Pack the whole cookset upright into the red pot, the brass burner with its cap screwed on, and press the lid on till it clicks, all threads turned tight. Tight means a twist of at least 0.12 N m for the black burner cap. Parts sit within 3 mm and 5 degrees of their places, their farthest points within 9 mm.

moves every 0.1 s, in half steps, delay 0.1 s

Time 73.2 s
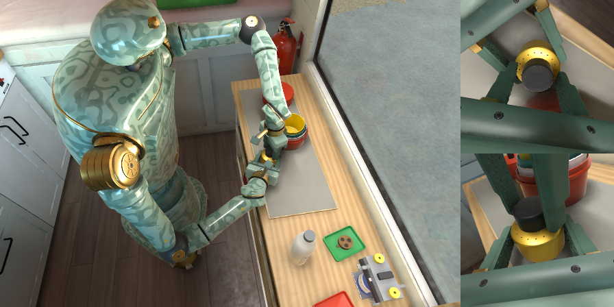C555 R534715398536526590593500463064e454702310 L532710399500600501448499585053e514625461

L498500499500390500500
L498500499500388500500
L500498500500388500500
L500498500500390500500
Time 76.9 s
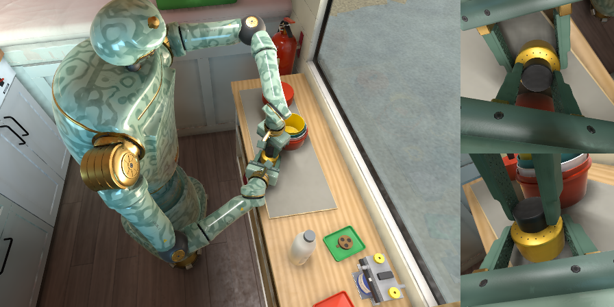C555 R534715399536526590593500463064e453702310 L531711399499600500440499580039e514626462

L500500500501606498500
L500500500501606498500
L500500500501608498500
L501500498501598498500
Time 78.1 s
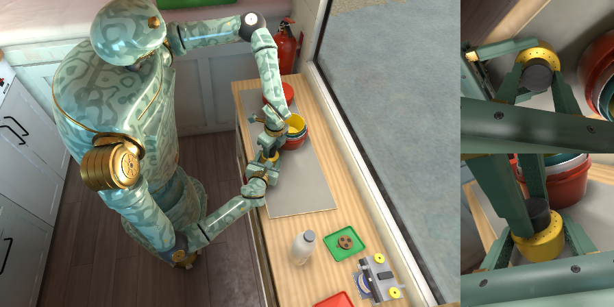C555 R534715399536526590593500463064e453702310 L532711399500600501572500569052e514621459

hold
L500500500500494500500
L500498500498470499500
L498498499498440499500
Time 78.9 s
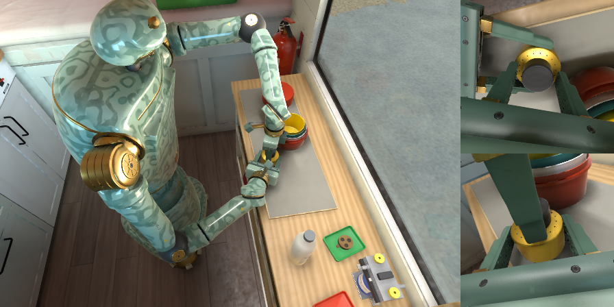C555 R534715399536526590593500463064e453702310 L531711399500600501520500598052e514623460

L498500499498388499500
L498500499498388499500
L500500500500390500500
L500498500500390500500
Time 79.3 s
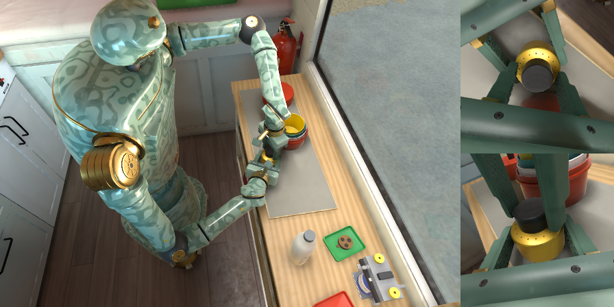C555 R534715399536526590593500463064e453702310 L531711399500600500440499580052e514626462

L499500502500390500500
L499500502500390500500
L498500499500390500500
L498498499500388500500
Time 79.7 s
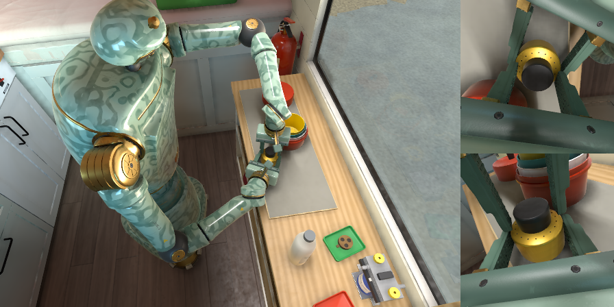C555 R534715399536526590593500463064e453702310 L532711399499600501401499511052e515629463

L500498500500388500500
L500500500501388498500
L499500502501390498500
L498500501500390500500
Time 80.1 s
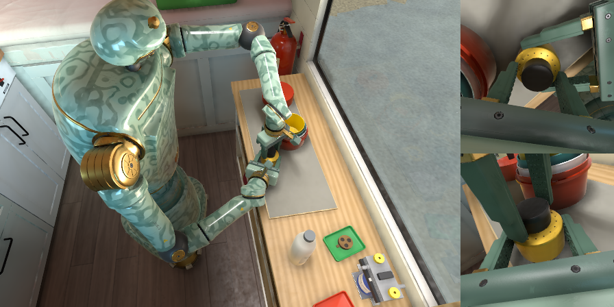C555 R534715399536526590593500463064e453702310 L532711399500600501426500433052e514633464

L498500499500390500500
L500500500500388500500
L500498500500388500500
L498498501500392500500
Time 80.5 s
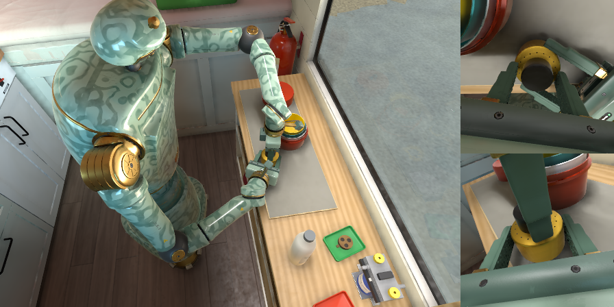C555 R534715399536526590593500463064e453702310 L532711399499600501499501400052e514637465

L499500502501406498500
L500500500500424500500
L499500498500458500500
L498500499500486500500
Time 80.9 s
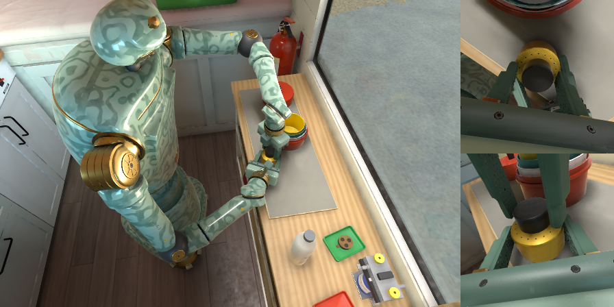C555 R534715399536526590593500463064e453702310 L532711399500600501565501424052e513642467

hold
hold
L500498500500502500484
hold
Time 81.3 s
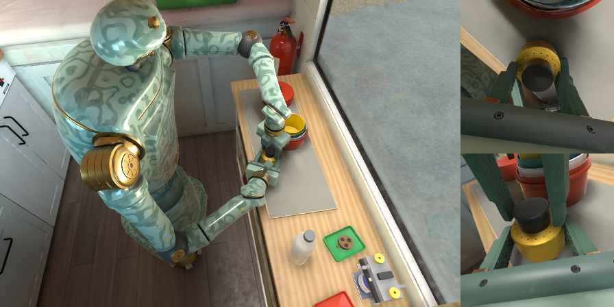C555 R534715399536526590593500463064e453702310 L532711399499600501569501428052e513642467

hold
hold
L498498499500504500496
L498498499500528500500
L498498499500558500500
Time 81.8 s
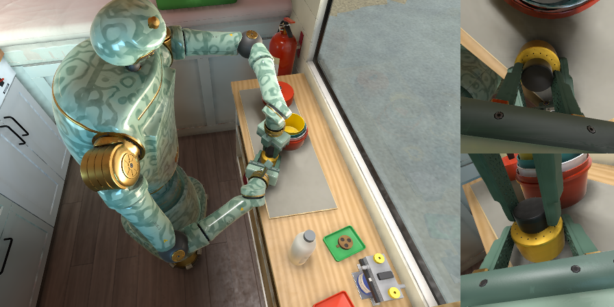C555 R534715399536526590593500463064e453702310 L532711399499600501568501427039e513642466

L498498499500584500500
L498498499500600500500
L498498499500606500500
L498498499500608500500
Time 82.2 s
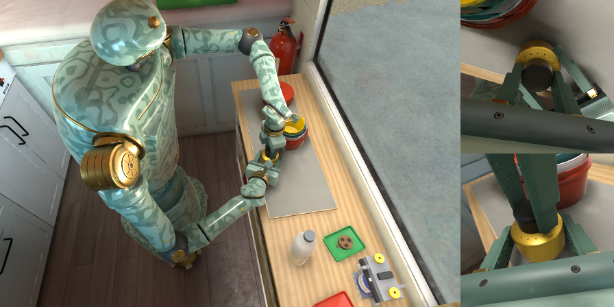C555 R534715399536526590593500463064e453702310 L532711399500600501517501401039e514638466

L498498499500608500500
L500498500500608500500
L500498500500610500500
L500498500500608500500
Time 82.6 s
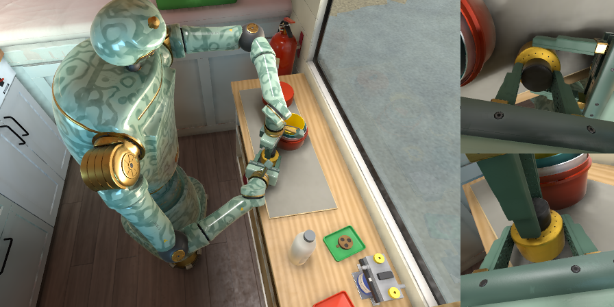C555 R534715399536526590593500463064e453702310 L532711399500600501440500420039e514634464

L498498499500608500500
L498498499500610500500
L498498499500614500500
L498500499500612500500
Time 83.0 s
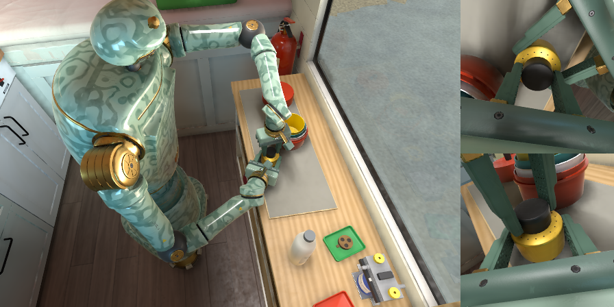C555 R534715398538526589592500461064e452702310 L532711399500600501401500486040e515630463

L498500499500600500500
L496500499500580500500
L496500499500548500500
L496500499500522500500
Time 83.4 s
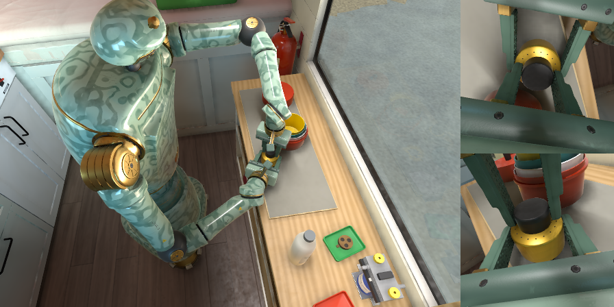C555 R534715398538526589592499460064e452702310 L532711399500600500414500551040e515627462

hold
hold
R498500501500496500522 L498500499500504500490
hold
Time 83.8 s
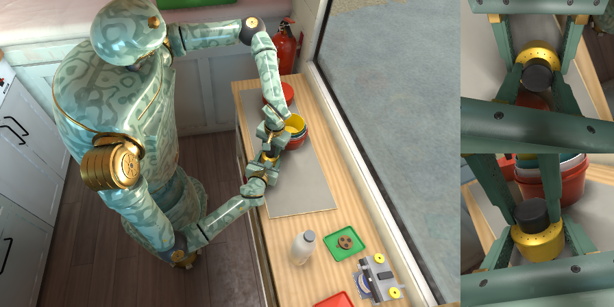C555 R534715398538526589592500461064e453702310 L532711399500600500418500558039e515627462

hold
L498500501
R498498499 L498498501
R496496493 L498492501
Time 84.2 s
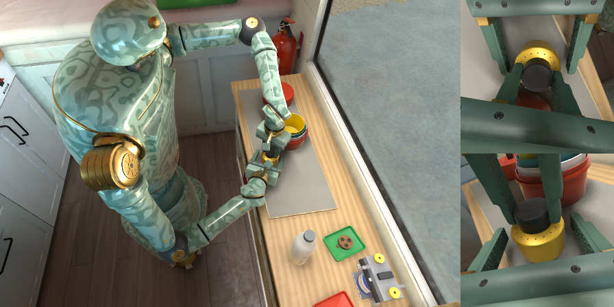C555 R534716399536526590593500462086e453702310 L532711399500600500420500560039e515627462

R494492486 L500482500
R489486474 L500464500500498500500
R484482464 L501448504500496500500
R481474452498500501500 L506428508500492500500
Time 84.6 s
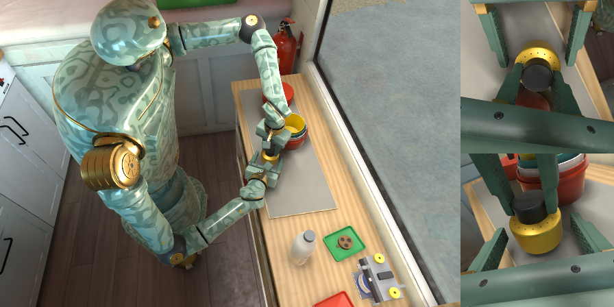C555 R533714395536526590593500463086e452701307 L532708399500600500419499559039e514624463

R483466445 L510416514500488500500
R487456442493502502500 L514416521500482500500
R491446441490506505500e493472448 L518424529500478500500
R497436441486508506500e503466449 L525442535502472501500
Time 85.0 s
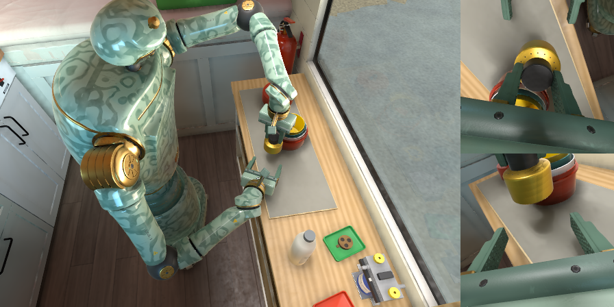C555 R529707384537529588592500462086e448697296 L534691402500600500414500551039e512615467

R501430442483508507500e514458448 L528460538502468501500
R504426440481508509500e522452448 L528480538500468500500
R503426442481508509500e525448451 L529490540500468500500
R501434448483508507500 L529496540500466500500
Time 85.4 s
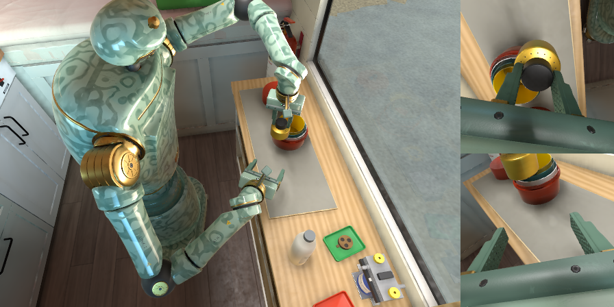C555 R529692371540542581590500456086e450688284 L540682409499600500405499531039e510610472

R501444454488508507500 L531498541501466498500
R501460469491504503500 L531500541501466498500
R501476482493502502500 L529502540500468500500
R500488492 L525504535500472500500
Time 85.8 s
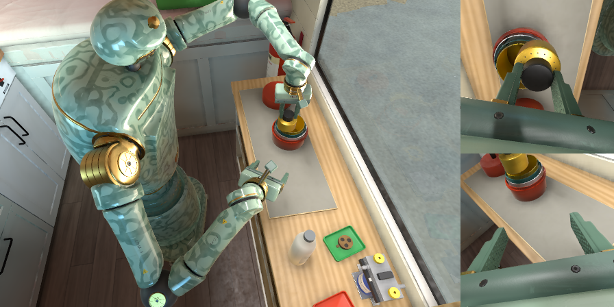C555 R529680361542552574587500451086e454679277 L547682418500600501400500505039e509611477

R499496498 L520506529500476500500
L514506521500482500500
L509506513501488498500
L505504506
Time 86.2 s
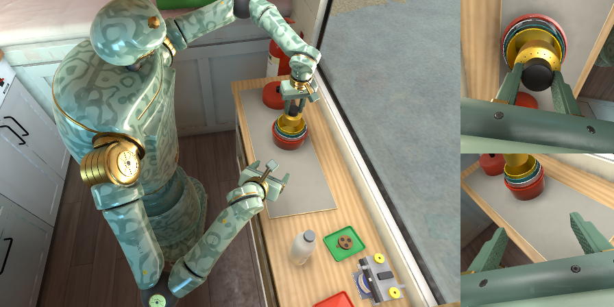C555 R529679360542553574587500450086e455677276 L552683424499600500401499487039e508613479

L499500502
hold
hold
L500504500499500502500
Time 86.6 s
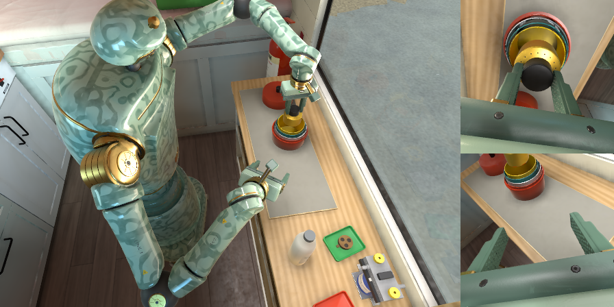C555 R529679360542553574587500451086e455678276 L552684425500600501401500485039e508613480

L500514500
L500528500
L499538502
L498548501
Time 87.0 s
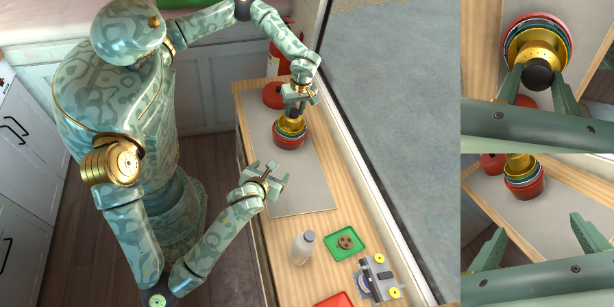C555 R529679360542553574587500451086e455678276 L553689425499600500401499485039e509615479

L498552499
L498554499
L498552499
L500542500
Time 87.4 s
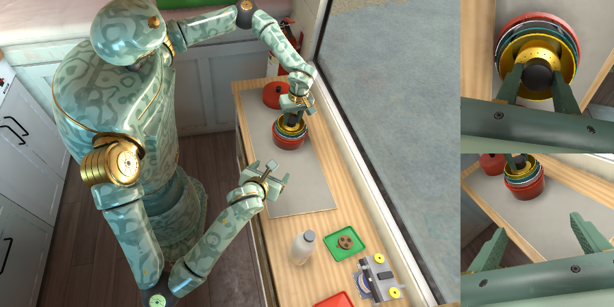C555 R529679360542553574587500451086e455678276 L553701425499600500401499485039e510622479

L499530502
L498518501
L500506500
L500500500
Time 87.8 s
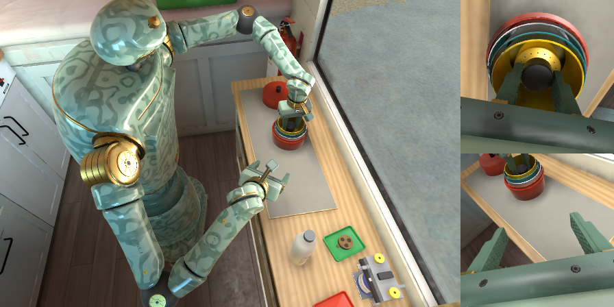C555 R529679360542553574587500451086e455678276 L553707425499600500401499485039e511626478

hold
hold
L498500499500500500514
hold
hold
